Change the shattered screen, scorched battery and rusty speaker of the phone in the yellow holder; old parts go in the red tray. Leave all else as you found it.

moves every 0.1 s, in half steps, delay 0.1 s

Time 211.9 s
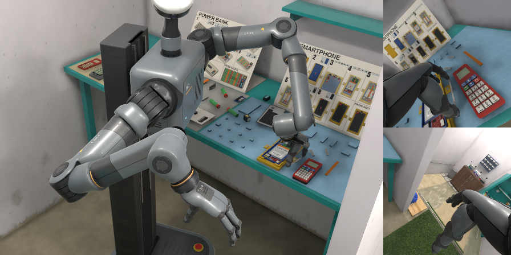C535 R513690429500600500595500467096t517487622i529606623m506607625r482607621e421691469 L601744563500600501434501425051t516500624i528409625m506455564r487458556e581644615

L485478521500492500500
L475484538499486497500
L466496552499480497500
L470506547501482498500
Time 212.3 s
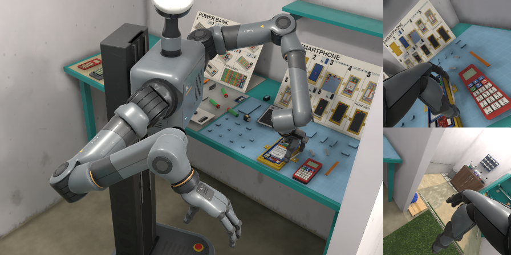C535 R513690429500600500595500467096t517487622i529606623m506607625r482607621e421691469 L598741568501600500439501421051t516500624i528409625m506455564r487458556e580641619

L479510534500488500500
L490508517502494501500
hold
hold
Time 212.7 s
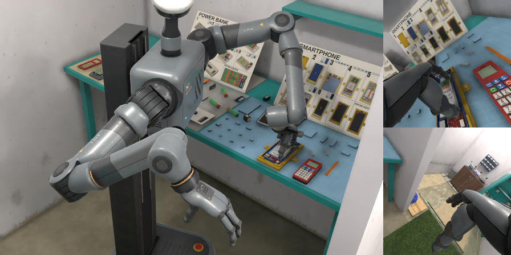C535 R513690429500600500595500467096t517487622i529606623m506607625r482607621e421691469 L594742575502600500447501415051t516500624i528409625m506455564r487458556e580641623

hold
hold
hold
hold
L496504500
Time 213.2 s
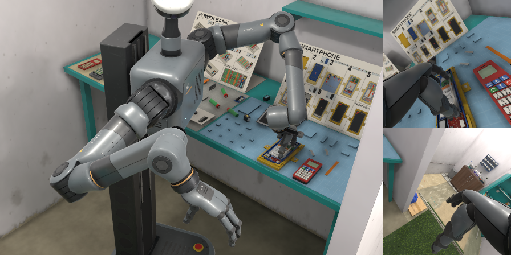C535 R513690429500600500595500467096t517487622i529606623m506607625r482607621e421691469 L594742575501600501447502415051t516500624i528409625m506455564r487458556e580642623

L496508500
L497510501499498502500
L497508501
hold
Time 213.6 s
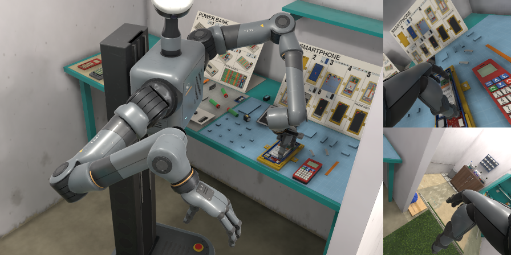C535 R513690429500600500595500467096t517487622i529606623m506607625r482607621e421691469 L594744575500600501448501415051t516500624i528409625m506455564r487458556e581642623

L497504501
L497504501
L497504501
L497504501
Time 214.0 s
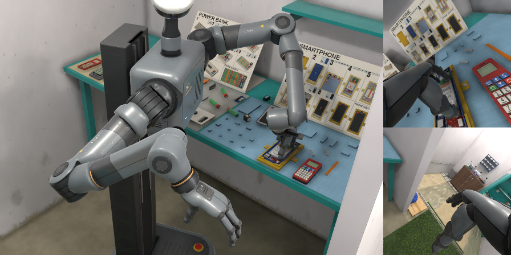C535 R513690429500600500595500467096t517487622i529606623m506607625r482607621e421691469 L594744575500600501448501415051t516500624i528410625m506455564r487458556e581643622

L497504501
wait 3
L497506501
L497510501
L497514501
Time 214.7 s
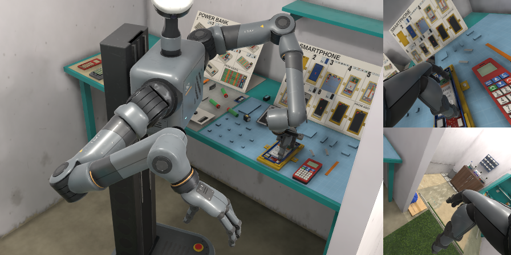C535 R513690429500600500595500467096t517487622i529606623m506607625r482607621e421691469 L594745575501600500448501415051t516500624i528409625m506455564r487458556e581643622

L497516501
L497520501
L499522502
hold
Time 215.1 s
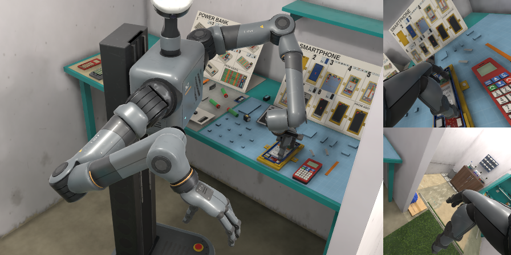C535 R513690429500600500595500467096t517487622i529606623m506607625r482607621e421691469 L594745575501600500448501415051t515500624i528409625m506455564r487458556e581644622

hold
hold
L498514503t502487501m500500499r500499500
L498508503
L498504503i499513500
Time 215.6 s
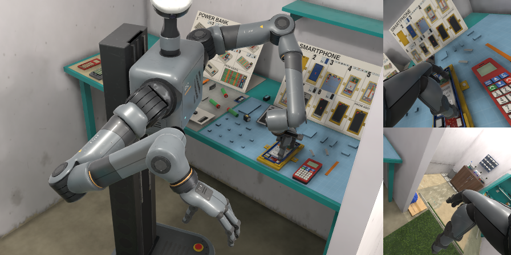C535 R513690429500600500594500467096t517487622i529606623m506607625r482607621e421692469 L594745575501600500448501415051t515500624i528410625m506455564r486458556e581644622

L497502501
Lt501491501i499509501m500501503r500501502
Lt501498501i500501501m500502507r500501505
Lt501502500i500495500m500500507r500503507
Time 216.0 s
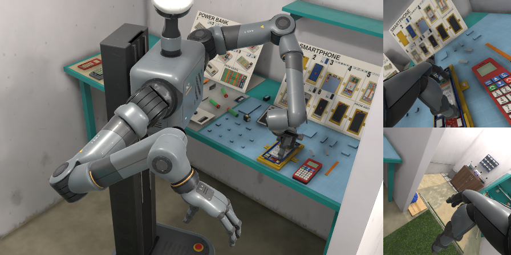C535 R513690429500600500594500467096t517487622i529606623m506607625r482607621e421691469 L594745575501600501448501415051t515500624i528410625m506456565r487458558e581643622

Lt501503500m500500506r500502507
Lt501504499i500494499m500500506r500501505
Lt501504499i500496499m500500504
L497498501t501504499i500497499
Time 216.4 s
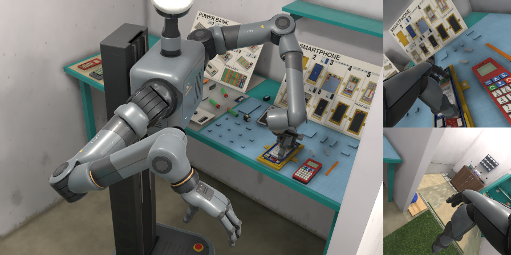C535 R513690429500600500595500467096t517487622i529606623m506607625r482607621e421691469 L594745575500600500448501415054t516501624i528405625m506456573r487460565e581643622

L497492501i500499500r500500501
L497488501i500501501
L497486501t500499500
L497484501
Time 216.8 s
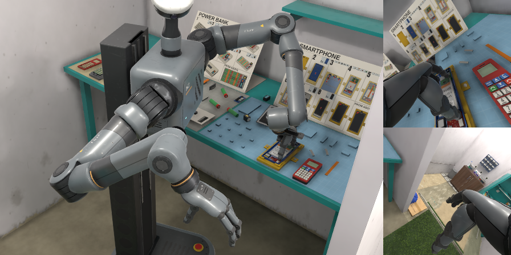C535 R513690429500600500595500467096t517487622i529606623m506607625r482607621e421691469 L594743575500600500448501415059t517505623i528403625m506456575r487460567e580642623

L496484502i500501500
L497490501
hold
hold
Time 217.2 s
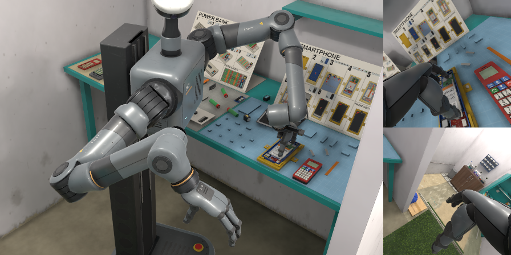C535 R513690429500600500595500467096t517487622i529606623m506607625r482607621e421691469 L594740575500600500448501415056t517503623i528405625m506456575r487460567e580641624

hold
L515496495t500498501
L536490487t500493501i500504501m500500499r500500499
L562492474t500497500i500501500m500500501r500499500
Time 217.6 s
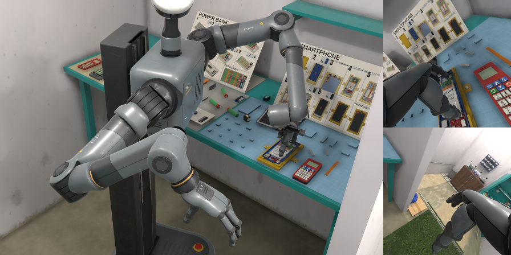C535 R513690429500600500595500467096t517487622i529606623m506607625r482607621e421691469 L595740574500600501448501415056t517503623i528405625m506456575r487460567e580641624

L584498464t500498500i500502500m500501500
L600502457t500492500i500508500m500500498r500500498
L604502455t500504500i500498500m500499500r500501500
L600504457498502499500m500500501r500500501
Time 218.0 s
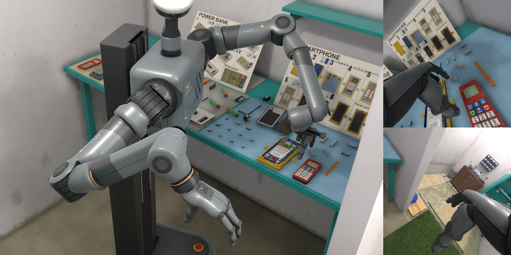C535 R513690429500600500595500467096t517487622i529606623m506607625r482607621e421691469 L613738567500600501448501415048t517497624i528409626m506457574r487459566e581643619

L587508464
L553522478i500498499
L521534492
L503526499
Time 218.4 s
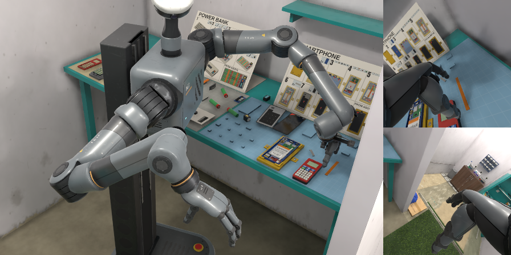C535 R513690429500600500594500467096t517487622i529606623m506607625r482607621e421691469 L631741560500600501447500415055t517502624i528405625m506456575r487460567e581650609

L497510501499500497500
hold
L496500502
hold
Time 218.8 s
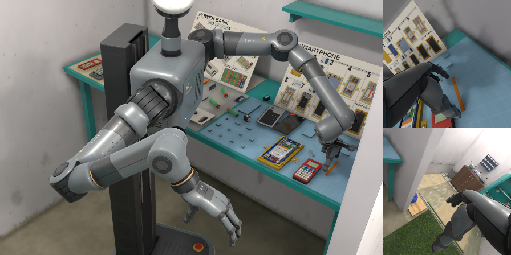C535 R513690429500600500594500467096t517487622i529606623m506607625r482607621e421691469 L632744559501600500447501415056t517503624i528405625m506456575r487459567e581652608

hold
hold
L505510503
L514518504
L510520503502500501500
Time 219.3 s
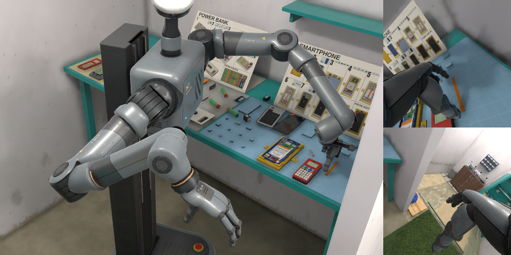C535 R513690429500600500595500467096t517487622i529606623m506607625r482607621e421691469 L633745560501600500447501415056t517503624i528405625m506456575r487459567e582654607

L502516501
L497514501
L496512502
L496508502
